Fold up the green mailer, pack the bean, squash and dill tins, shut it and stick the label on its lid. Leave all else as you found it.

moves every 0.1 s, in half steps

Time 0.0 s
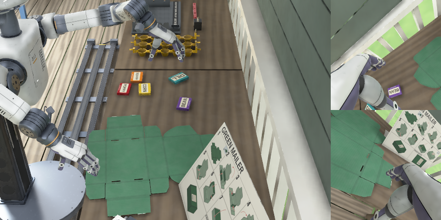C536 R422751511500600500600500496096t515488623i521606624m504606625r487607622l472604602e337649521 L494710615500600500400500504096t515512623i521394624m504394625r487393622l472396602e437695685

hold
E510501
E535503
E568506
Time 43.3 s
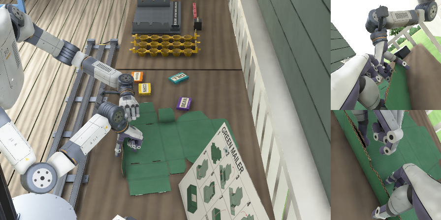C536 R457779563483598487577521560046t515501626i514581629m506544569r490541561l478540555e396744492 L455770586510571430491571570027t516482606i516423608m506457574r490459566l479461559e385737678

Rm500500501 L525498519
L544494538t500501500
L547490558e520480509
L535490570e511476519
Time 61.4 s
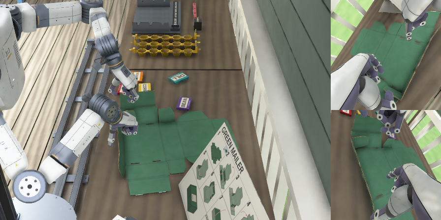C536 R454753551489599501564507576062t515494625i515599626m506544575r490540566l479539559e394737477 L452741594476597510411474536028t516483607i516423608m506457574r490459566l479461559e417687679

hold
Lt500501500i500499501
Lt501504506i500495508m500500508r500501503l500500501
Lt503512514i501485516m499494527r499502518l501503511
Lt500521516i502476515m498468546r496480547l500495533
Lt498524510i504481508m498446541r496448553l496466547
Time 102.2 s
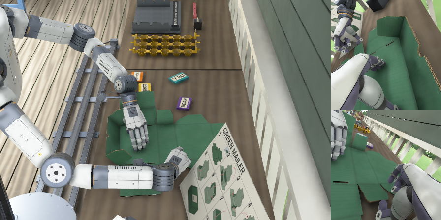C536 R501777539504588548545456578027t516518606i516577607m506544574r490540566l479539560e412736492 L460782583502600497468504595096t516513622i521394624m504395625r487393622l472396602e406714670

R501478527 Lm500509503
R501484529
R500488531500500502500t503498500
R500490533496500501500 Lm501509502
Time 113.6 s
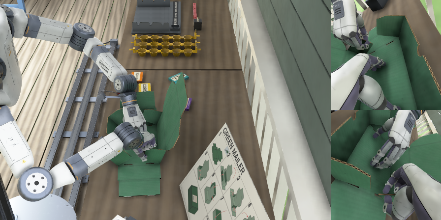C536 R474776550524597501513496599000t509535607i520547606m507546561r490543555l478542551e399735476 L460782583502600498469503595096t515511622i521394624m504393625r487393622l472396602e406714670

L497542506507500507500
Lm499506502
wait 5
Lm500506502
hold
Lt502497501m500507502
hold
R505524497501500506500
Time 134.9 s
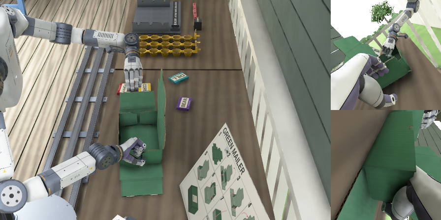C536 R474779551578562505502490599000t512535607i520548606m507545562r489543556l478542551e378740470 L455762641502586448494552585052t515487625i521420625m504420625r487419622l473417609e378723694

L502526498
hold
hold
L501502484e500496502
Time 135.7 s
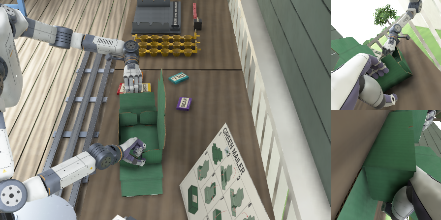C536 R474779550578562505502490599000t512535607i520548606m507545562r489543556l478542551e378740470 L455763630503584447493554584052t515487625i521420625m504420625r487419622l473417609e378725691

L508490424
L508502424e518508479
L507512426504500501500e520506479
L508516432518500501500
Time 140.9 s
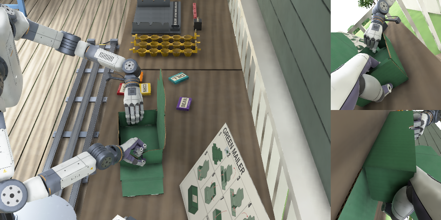C536 R475780550578562505502490599000t512535607i520549606m507545562r489543556l478542551e378740470 L457779608501594467493533594004t515462623i520443624m504442624r488440620l472437609e387728682

Lt504470485i500517493r500502500
L504496501t504469484i500517492m501506497r500503499
Lt504469483i499518492l500503500
L507496497508500512500e523482496
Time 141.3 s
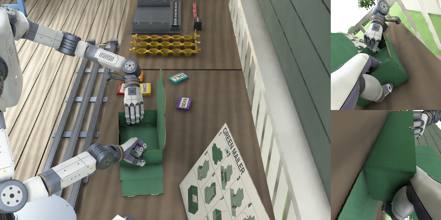C536 R475780550578562505502490599000t512535607i520549606m507545562r489543556l478542551e378740470 L457779608501594467493533594004t516462623i523443624m504442624r488441621l473438609e387727682

L509496494528504527500
L511496494530506538500
L509500496519506540500t503470484i495519491l499503499
L509502498507506540500
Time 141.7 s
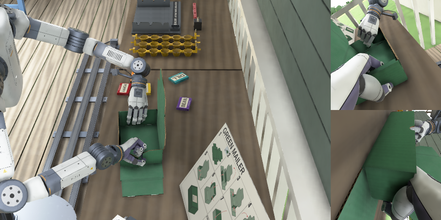C536 R475780550578562505502490599000t512535607i520549606m507545562r489543556l478542551e378740470 L457778608478596484492514599003t516461622i522442625m505442623r488441620l473440609e399721675

L508504499503506539500
L508510499502504531500
L506518499502502521500
L502522498502500511500
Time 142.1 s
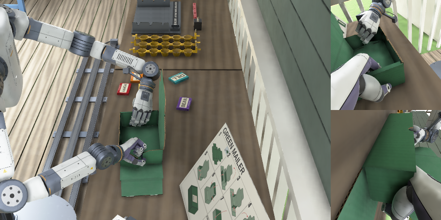C536 R475780551578562505502490599000t512535607i520549606m507545562r489543556l478542551e378740470 L458779608459590487493511599003t513461622i516442624m504442623r488442620l472441608e406719664

L500528500t508468484i504521491m500508498r500502500
L500536500
L500542500502498511500t506467482i504520492m500509497l501500501
L498542500
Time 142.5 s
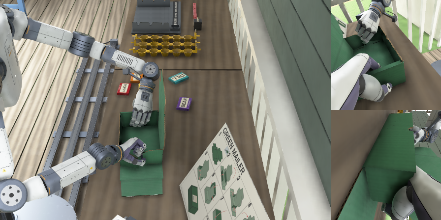C536 R475780550578562504502490599000t512535607i520549606m507545562r489543556l478542551e379740470 L458780608461591487493511599003t515461622i518443625m504443624r488442621l473441608e406719663

hold
Lt504467482r500503499l500501500
hold
Lt502470485i495518491m501507496l499501500
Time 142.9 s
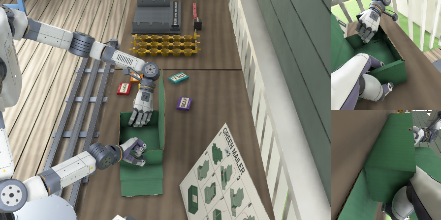C536 R475780550578562504502490599000t512535607i520549606m507545562r489543556l478542551e379740470 L459780608463592487493511599003t518461622i525443625m504443624r487442621l474441609e406719663

Lt501486494i497508497m500503498r500501500
L494536499t500501500i501500500m500499500r500499500l500499500
L494532497t500503500i503498500m500498500r500497500l500497500
L494526497t500504500i502495500m500495500r500495500l501494500
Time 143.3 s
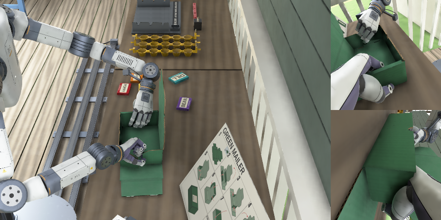C536 R475780550578562504502490599000t512535607i520549606m507545562r489543556l478542551e379740470 L459780607462592487493511599008t517465623i524442625m504441624r487441621l473440609e406719663

L494508497504498513500t499512501i501486500m500487501r500487501l499486500
L492490499505498505500t498521501i500482501m500484501r500488501l501486501e499490518
L492472497507498493500t498520501i498486500m500486501r500488501l500487500
L495458495509498481500t499510500r500491500l500491500
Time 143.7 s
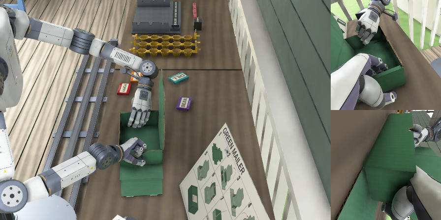C536 R475780551578562504502490599000t512535607i520548606m507545562r489543556l478542551e378740470 L458776607466594491492507599045t515484624i523424625m504425625r487427622l473424610e405718668

L495452495513498472500i498498500
L494450497516498466500
L494450497514500468500
L497448495509500473500t500499501i499500500
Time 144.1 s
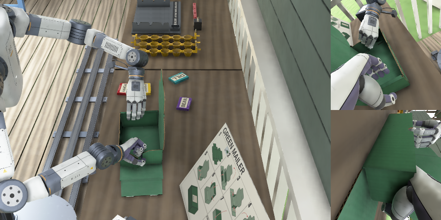C536 R475780551578562504502490599000t512535607i520548606m507545562r489543556l478542551e378740470 L457766607489599501492498600046t515484624i522423626m504423625r487422622l472420610e401712679

L499462496503500484500
L500484498501500494500
hold
hold
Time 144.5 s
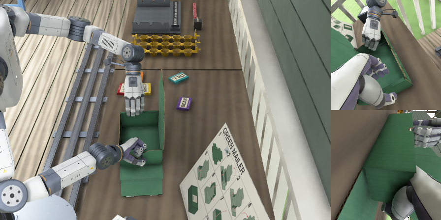C536 R475780551578562504502490599000t512535607i520548606m507545562r489543556l478542551e378740470 L457762607494600502492497600045t515484625i521423626m504423625r487422622l472420610e400710682

L511494482501498494500t500502500i500498500m500498500r500498500l500498500
L521488463502496490500t500514500i500486500m500486500r500486500l500488499
L525490452501486492500t500517500i500483500m500483500r500483500l500486497
L523502449499476496500r500487500e516498479
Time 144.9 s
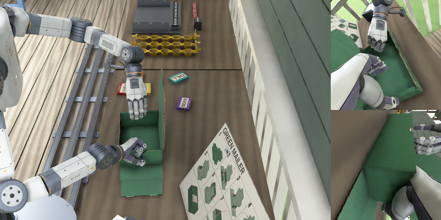C536 R475780551578562504502490599000t512535607i520548606m507545562r489543556l478542551e378740470 L461760599499600503484497599072t515497625i521409626m504409625r487408622l472408608e403710679

L521512453498476500500l500495498
R503514496501500494500 L518522459496478499500
R503514496500500498500 L514542470498482500500
R503512496499500504500 L508564481498490500500
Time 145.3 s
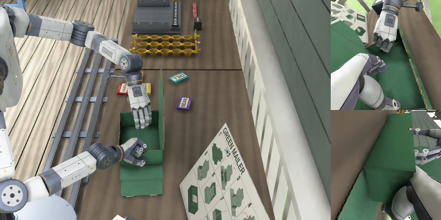C536 R475780550577564505503490599000t512535607i520549606m507545562r489543556l478542551e379740470 L464766591498600501470499595080t515501625i521406626m504406625r487406622l472404607e405712674

R504510499499500506500 L503580492500496500500
R504506499499500508500 L502582498
R504504499500500512500 L500566500
R504502499499500514500 L500550500
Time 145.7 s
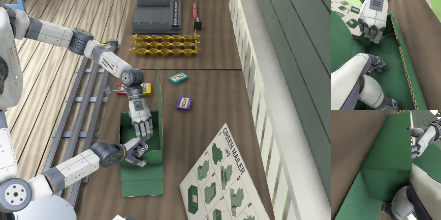C536 R475781550571570504503491599000t513535607i520549606m507545562r489543556l478542551e381738469 L464781591499600501469499595080t515501625i521406626m504406625r487406622l472404607e403719670

R502502498499500514500 L500538500e495512493
R502502498499500514500t502510495i502491494 L500540502e497510493
R502502500t502509496i502492495 L497542506m499497501
Rt502510495i502491493 Lm499495501
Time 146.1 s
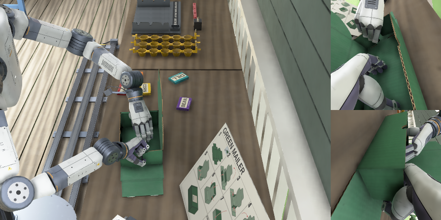C536 R474780550566575504504491600000t513535607i520549607m507545562r489543556l478542551e385737469 L465782590500600499469501595079t515503624i521407626m505409624r487406622l472404607e403720669

Rt502511494i502490492 L497542508t500497500i500498500
Rt502512494 Lm499493502
Rt502509495i502492494 Lt499497500i500497500
R504502501t500503498i500497498 Lm499492502
R506502501t500499500i499501500 Lt499496501m498491502
R506500501t500497500i499503501 Li500497499
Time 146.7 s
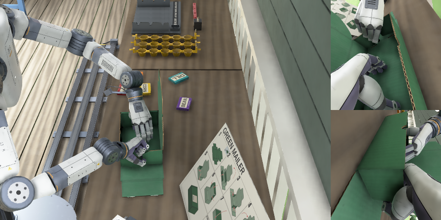C536 R474780550566575504504491600000t512534607i519549607m507545562r489543556l478542551e385737469 L465782590500600499469501595079t515502624i521407626m505409625r487406622l472404607e403720670

R508496499500500502500t500494500i499505501 Lt499495501m498490502
R510478500498500510500t501484498i497521500m500499505r500498503l501498502 Li500497499m498489502
R510460500499500518500t501481502i497524500m500499504r501497504l500499503 Li500501500m498488502
R510446500500500524500t502489500i497521499m500499509r500498506l501498506 Lt499494501m498487502
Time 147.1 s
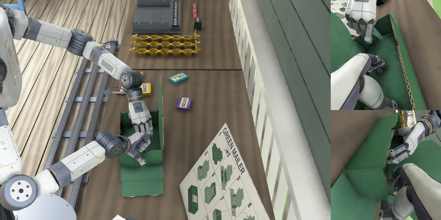C536 R475774550559580503505492600025t513518608i517571608m507544566r490541559l478540553e388735469 L465782590501600499469501595080t515502624i521404625m504409624r487406622l472404607e403720669

R509444494501500529500t503496500i499510500m499499507e537476497
R511454472506504536500m499500506r500500503l500500503 Lm498486502
R512470447512508543500i500501500m500500503r500500502l500500502 Lt499494501m498486502
R512488423519510550500m500500502r500500502 Lm498485501
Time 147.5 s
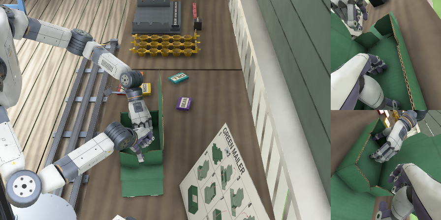C536 R474765543536593507511488599029t516517607i516577608m506543573r490540563l478540558e394729466 L465782590501600499469501595079t515502624i521405625m504408625r487406622l472404607e403720670

R513498407523512553500r500500502 Lt499494500m497485501
R514512403520514548500r500500502l501500501 Lm497484501
R513524409513512541500
R511542417501510527500 Lm497483501
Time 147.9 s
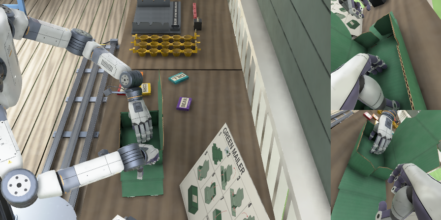C536 R474767526509598517523482596029t516517607i516577608m506543574r490540565l479539559e394724462 L465782590501600499469501595079t515501624i521405625m504408625r487406622l472404607e403720670

R512556425494508513500 Lt500494501
R509570449491504506500
R509572473493502503500 Lm497483501
R506552491
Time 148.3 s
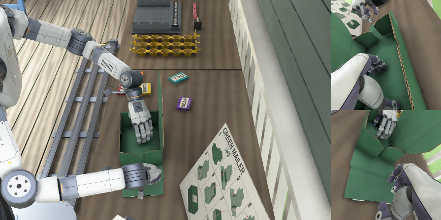C536 R475780514503599512528487595029t516517607i516577608m506543574r490540566l479539559e394725462 L465782590501600499469501595079t515501624i521405625m504407625r487406622l472404607e403720670

hold
R506506499
hold
Lm497483501
Lm497482501
R508506499 Lt500494501
R510504500
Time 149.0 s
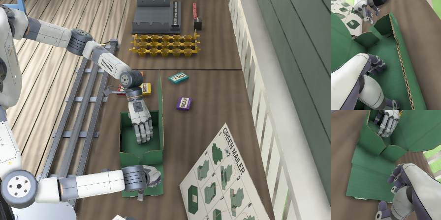C536 R475781514504599512528488595029t516517607i516577608m506543574r490540566l479539559e393726463 L465782591501600499469501595079t515500624i521405625m504407625r487406622l472404607e403720670

hold
Lt499494501
hold
Lm498488500
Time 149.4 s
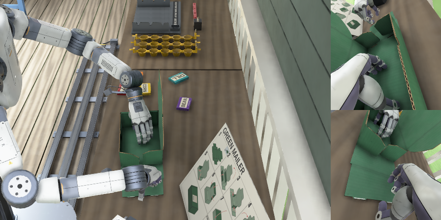C536 R475781514504599512528488595029t516517607i516577608m506543574r490540566l479539559e394726463 L465782590501600499469501595083t516501624i521405625m503400625r487406622l472404607e403720670

R489508514 L497542504503500505500t499495501i500501501m499491500
R462512542 Lt500491501i500504501m501501500
R444514563 Lt500484501i500508501m501506501
R440514570 Lt500474500i500512501m501510501
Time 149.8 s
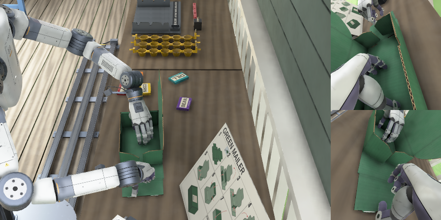C536 R468782521504599512528488595029t516517607i516577608m506543574r490540566l479539559e389727461 L465782590501600499469501595085t516502624i521406626m503397625r487406622l472404607e403720670

R456510563 Lt501467499i499515501m501512501
R478508551 Lt501468499
R497506538 Lt501473499i500513500m501508501
R506506525 Lt501484499i500507500m500505500
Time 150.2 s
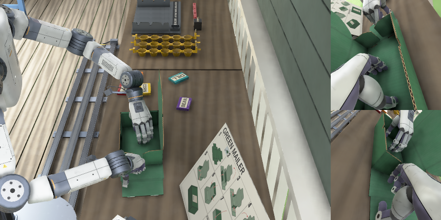C536 R461783532504599512528488595029t516517607i516577608m506543574r490540566l479539559e387729462 L465782590500600500469500595067t515491625i521411626m504405625r487406622l472404607e403720669

R511504498 Lt500493500i500503500m500505500
R519502463 Lt500500501i500499500m500504500
R538502436 Lt500504501i500498500m500502500
R558506427 Lt500506500i500497500
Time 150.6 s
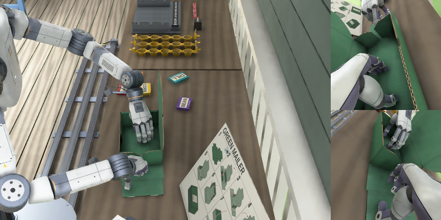C536 R464783527504599512528488595029t516517607i516577608m506543574r490540566l479539559e388728461 L465782590500600500469500595062t515488625i521413626m504407625r487406622l472404607e403719669

R567512433 Lt500508500i500496500m500499500
R559518444 Lt500509500i500495500
R541520463 Li500494500
R521520484 Lt500510500
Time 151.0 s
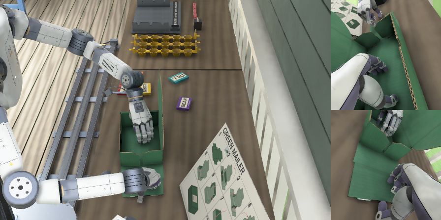C536 R475785515503599512528487595029t516517607i516577608m506543574r490540566l479539559e393728465 L465782590500600500469500595063t515489625i521414626m504407625r487406622l472404607e403719669

R508516499
R504510509 Li500493499
R503510515
R503510519 Lt500511500
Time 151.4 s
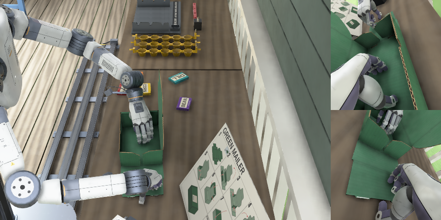C536 R476786515504599512528488595029t516517607i516577608m506543574r490540566l479539559e394729466 L465782589500600500469500595066t515490625i521409625m504407625r487406622l472404607e404719669

R501506516508498503500
R502498511524498504500 Lm500498501
R504496503524500502500
R503502494508502501500
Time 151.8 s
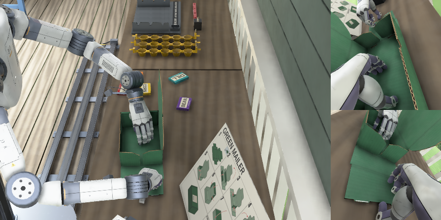C536 R476785517502597522527478594029t515516607i516577608m506543574r490540566l479539559e394730467 L465782589500600501469499595068t515491625i521407625m504408624r487406622l472404607e404719669

R503508494490500500500
R504514501482500499500t501501499
R504514509486500499500
R503510515500500502500
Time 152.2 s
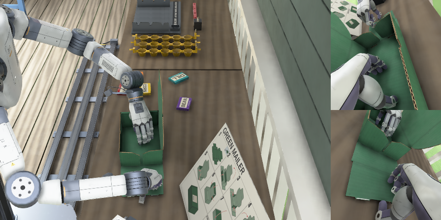C536 R476786516503599514528486595028t516518606i516577608m506543574r490540566l479539559e394729466 L465782589500600501469499595068t515490625i521407625m504408625r487406622l472404607e404719669

R503506515514500503500
R502502511526500503500
R501498508534496502500
R501492508536488503500
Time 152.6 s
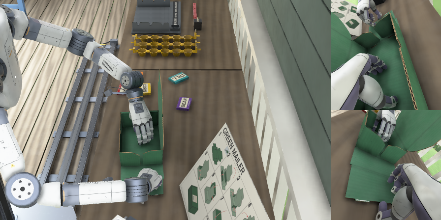C536 R475785517502596528527472592029t515516607i516577608m506543574r490540566l479539559e394731468 L465782589500600501469499595068t515491625i521407625m504408625r487406622l472404607e404719669

R499486508537482499500
R499478508538476495500t502501499
R497474508534474494500
R497468508530474491500
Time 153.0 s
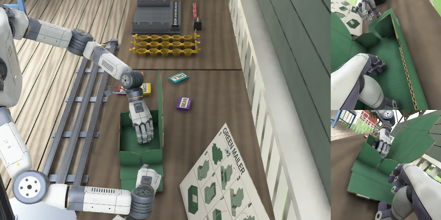C536 R474779518499586551511450586029t516517607i516577608m506543574r490540566l479539559e398733473 L465782590501600500469500595079t514502624i521406625m504408624r487406622l472404607e403720669

R499476506522480492500t501501499
R501490506
R503500507504496501500
Rt499500500
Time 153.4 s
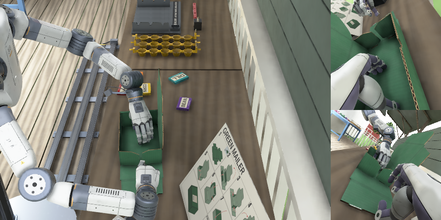C536 R473776519497581559501441581027t517518606i516577608m506543574r490540566l479539559e401733475 L465782590501600499469501595081t514504624i521406625m504408624r487406622l472404607e403720669

Rt499499500
R507510497489508502500
R509520494472522507500e470490466
R510528492460530509500e460484454
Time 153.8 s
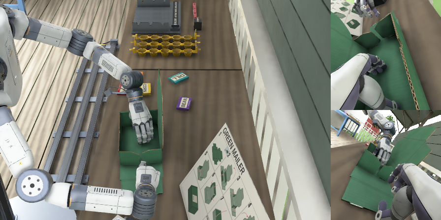C536 R474777519498584555505446584028t516517606i516577608m506543574r490540566l479539559e398732472 L465782590501600499469501595081t515504624i521406625m504408624r487406622l472404607e403720669

R510530492455532510500
R511534498454526506500
R509540504453516500500
R505536507462506499500
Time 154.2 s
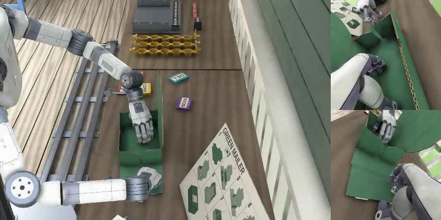C536 R475784516502598520526480594028t516517606i516577608m506543574r490540566l479539559e394729466 L465782590501600499469501595081t514504624i521406625m504408624r487406622l472404607e403720669

R504520509
R504508511498500500500
R503506515508500499500
R504504511514500501500t500499500
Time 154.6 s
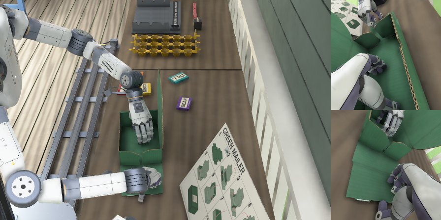C536 R475786517503599513527487595028t516517606i516577608m506543574r490540566l479539559e394729466 L465782590501600499469501595081t514504624i521406625m504408624r487406622l472404607e403720669

R502504509516500503500
R502504509514500503500
hold
Rt501502500
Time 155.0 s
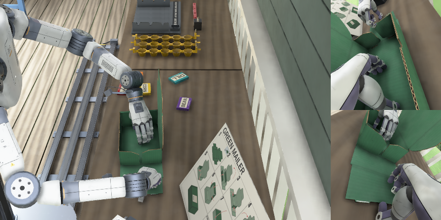C536 R475785518503598521528479594030t515515607i516577608m506543574r490540566l479539559e393730466 L465782590501600499469501595081t514504624i520406625m504408624r487406622l472404607e403720669

hold
Rt501502499
R505506507508498501500t501503499
R505500507514498503500t502503499
R503494507522496502500
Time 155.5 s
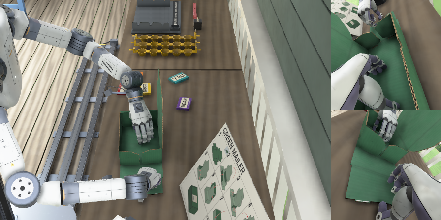C536 R475785518502597524527476593030t515516607i516577608m506543574r490540566l479539559e393730467 L465782590501600499469501595081t514504624i520406625m504409624r487406622l472404607e403720669

R501488506528488501500t502503499
R499482508531482500500
R498476510535476496500t502503498
R496474509536474492500
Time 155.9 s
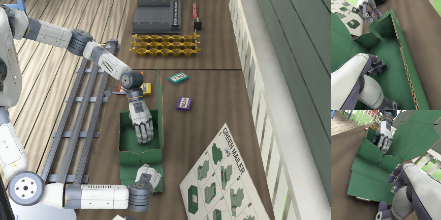C536 R474780518499590543516457589029t515516607i516577608m506543574r490540566l479539559e396732470 L465782590501600499469501595081t514504624i521406625m504409624r487406622l472404607e403720669

R496472509534472492500
R498480510526478493500t502502499
R500490510515488497500
hold
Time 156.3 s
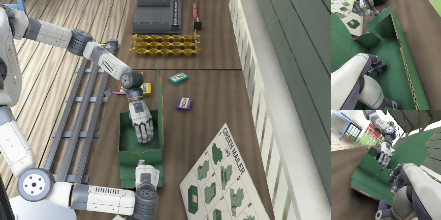C536 R473775519497582557501443582027t516518606i516577608m506543574r490540566l479539559e401732474 L465782590501600499469501595081t514504624i521406625m504409624r487406622l472404607e403720669

R502504509504500501500
Rt501500500
hold
R502496513500496500500t501499500
